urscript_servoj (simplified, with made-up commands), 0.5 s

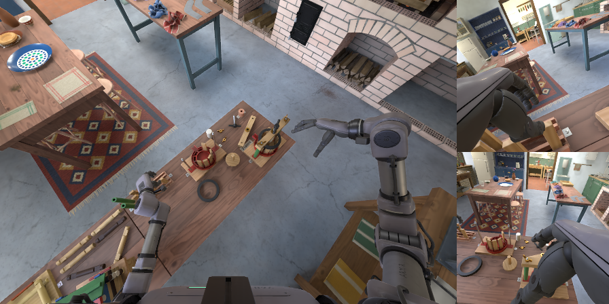R joints 16 47 116 84 -86 9, 461 -291 459, -25 42 -87, 86 52 0, 96, tips 15 -12 123, 26 105 124, 5 106 125, -16 106 122, -40 102 103. L joints -23 12 97 -33 -35 79, 382 391 161, 33 -5 -94, -69 -70 -21, 29, tips 15 -24 124, 22 -69 125, 5 -69 125, -11 -40 66, -27 -38 60. Torso joints 694. Base. Head 0 69. Camera 216 0 981, 36 0 -93, 0 -100 0
right: servoj([0.2719, 0.8122, 2.0296, 1.4727, -1.4927, 0.1531])
right: rq_move(0)
right: set_thumb([0.015, -0.012, 0.123])
right: set_index([0.026, 0.105, 0.124])
right: set_middle([0.005, 0.106, 0.125])
right: set_ring([-0.016, 0.106, 0.122])
right: set_little([-0.040, 0.102, 0.103])
left: servoj([-0.4042, 0.2086, 1.6852, -0.5723, -0.6102, 1.3798])
left: rq_move(177)
left: set_thumb([0.015, -0.024, 0.124])
left: set_index([0.022, -0.069, 0.125])
left: set_middle([0.005, -0.069, 0.125])
left: set_ring([-0.011, -0.040, 0.066])
left: set_little([-0.027, -0.038, 0.060])
set_torso([0.694])
set_base([0.000, 0.000, 0.0000])
set_head([0.0010, 1.1990])

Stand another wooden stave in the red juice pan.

left: servoj([-0.3900, 0.1889, 1.6356, -0.6155, -0.5784, 1.4084])
left: set_index([0.023, -0.069, 0.125])
set_base([0.000, 0.000, -0.0001])
